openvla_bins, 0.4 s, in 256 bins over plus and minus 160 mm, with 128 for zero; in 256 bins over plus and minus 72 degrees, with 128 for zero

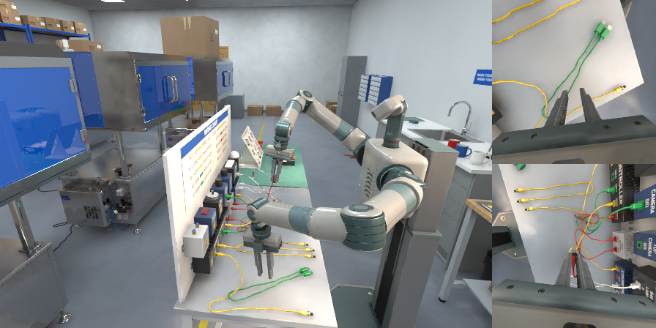R 145 76 1358, -12 92 36, -90 -25 35, 12. L 71 399 981, 10 94 32, 90 5 -44, 30. Base. Camera 1623, 0 -94 -35

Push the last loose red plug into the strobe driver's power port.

87 95 104 114 168 169 0 162 143 100 139 185 122 60 128 128 128
